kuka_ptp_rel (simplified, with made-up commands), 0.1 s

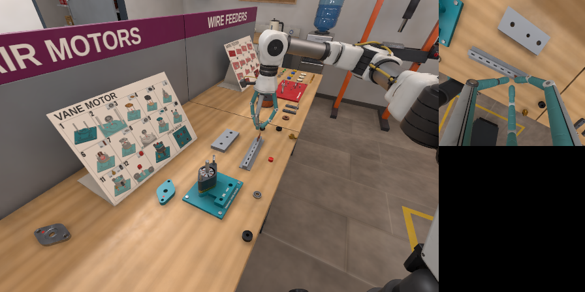R joints 95 103 -83 106 -88 98 -64, 335 -534 955, 0 0 -100, -39 -92 0, 13, tips 0 -14 199, 11 7 199, -11 6 199. Torso joints 311. Base. Camera 463 168 1377, 3 -79 -61, -100 -6 4

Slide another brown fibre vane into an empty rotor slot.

PTP_REL {A1 -0.11, A2 0.19, A3 -0.07, A4 0.00, A5 0.03, A6 -0.26, A7 -0.26}
GRIP(13.7)
